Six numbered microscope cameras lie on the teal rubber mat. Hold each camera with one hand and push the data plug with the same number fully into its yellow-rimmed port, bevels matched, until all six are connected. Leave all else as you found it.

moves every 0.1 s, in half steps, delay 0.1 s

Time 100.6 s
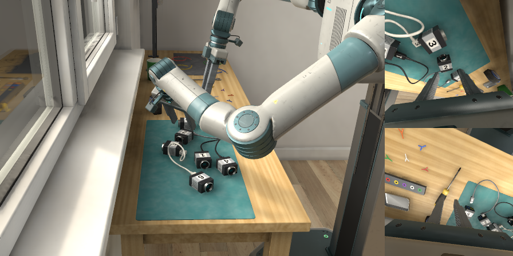C525 R515628616480598494527500404031e556534695 L496637557518584551416486553061e536595457

L505496573455566587500
L505496573447568583500
L503494572439570578500
L504492570433568571500
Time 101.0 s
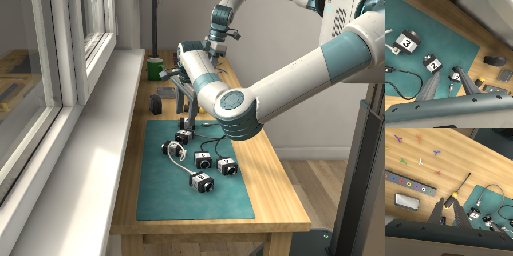C525 R515625624480598493530500405031e565533700 L496637567491595530449470580061e529588468

L505490568431562563500
L504498552441548548500
L504506536456534533500
L502514517475520518500
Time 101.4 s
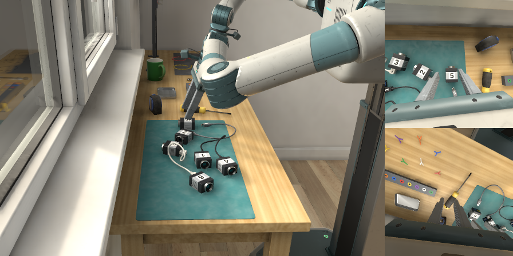C525 R515625625480598494530500405031e565533700 L497637578464593505487490599061e522577490

L501516507
hold
hold
hold
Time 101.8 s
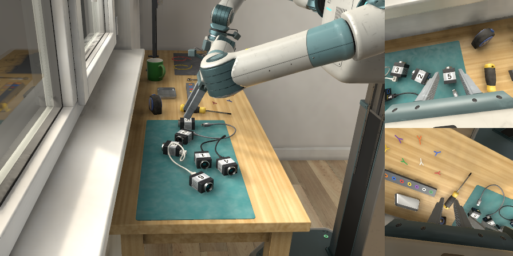C525 R515625624480598494530500405031e565533700 L497639580456590498496500600061e522576497

hold
hold
hold
L502510496
L502522496
